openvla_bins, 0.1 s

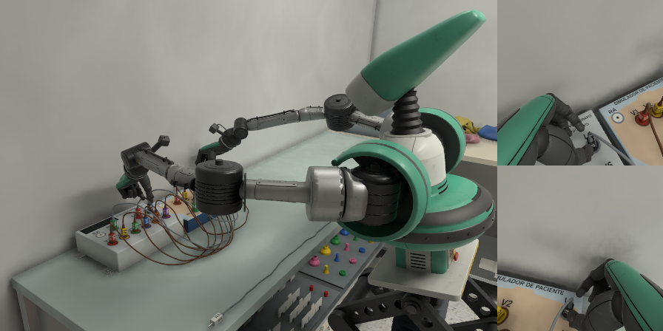R -166 30 1454, -29 95 7, -70 -27 66, 11, tips 15 28 124, 15 65 125, 7 43 74, -10 40 66, -21 39 60. L -306 97 1218, 24 78 57, 77 20 -61, 11, tips 15 -28 124, 15 -65 125, 6 -44 75, -10 -41 70, -21 -39 60. Base. Camera 1419, 2 -94 -34

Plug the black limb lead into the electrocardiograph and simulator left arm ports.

144 119 130 136 130 121 30 128 128 128 128 128 128 128 128 128 128 128 128 128 128 128 133 123 117 119 125 135 30 128 128 128 128 128 128 128 128 128 128 128 128 128 128 128 128 128 128
